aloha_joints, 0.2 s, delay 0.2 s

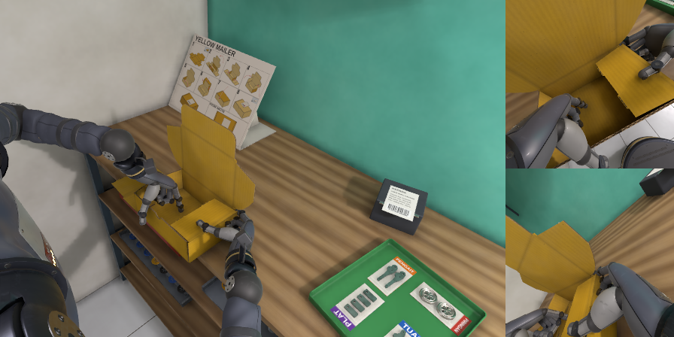R joints 18 28 -47 104 67 -18 55, 475 62 887, -10 99 -12, 99 9 -12, 64, tips 22 -8 123, 15 98 125, 6 44 74, -10 41 67, -22 39 59. L joints 31 62 -52 134 45 -76 74, 383 186 849, -24 -25 -94, -96 -8 26, 68, tips 16 8 122, 15 -106 124, 6 -44 74, -10 -40 66, -21 -39 60. Torso joints 678. Base. Camera 133 -424 1501, 53 59 -61, 77 -64 6
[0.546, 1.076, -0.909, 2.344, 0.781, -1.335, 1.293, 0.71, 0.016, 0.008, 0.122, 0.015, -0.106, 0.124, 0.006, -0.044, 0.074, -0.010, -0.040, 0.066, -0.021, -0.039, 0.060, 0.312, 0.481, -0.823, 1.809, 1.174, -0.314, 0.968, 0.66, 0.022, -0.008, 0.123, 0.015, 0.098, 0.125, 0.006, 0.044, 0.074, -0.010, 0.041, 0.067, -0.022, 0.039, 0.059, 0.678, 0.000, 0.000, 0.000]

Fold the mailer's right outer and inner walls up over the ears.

[0.548, 1.062, -0.920, 2.310, 0.830, -1.347, 1.275, 0.55, 0.017, 0.008, 0.122, 0.015, -0.091, 0.127, 0.006, -0.044, 0.074, -0.010, -0.040, 0.065, -0.021, -0.039, 0.059, 0.313, 0.485, -0.844, 1.797, 1.195, -0.287, 0.931, 0.54, 0.008, -0.007, 0.122, 0.015, 0.091, 0.127, 0.006, 0.044, 0.074, -0.010, 0.041, 0.066, -0.021, 0.039, 0.059, 0.677, 0.000, 0.000, 0.000]
